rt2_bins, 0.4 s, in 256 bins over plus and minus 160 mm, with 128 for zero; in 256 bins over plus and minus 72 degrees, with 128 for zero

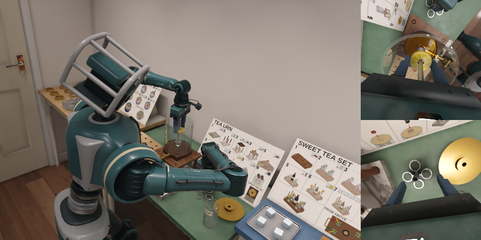R 483 -66 77, 14 4 -99, 21 -98 -1, 80. L 423 131 292, 1 0 -100, -89 -46 -1, 52. Base. Camera -192 -808 907, 49 74 -45, 85 -52 7

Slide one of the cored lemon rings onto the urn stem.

0 128 128 128 128 128 128 71 128 128 128 128 128 128 97 128 128 128
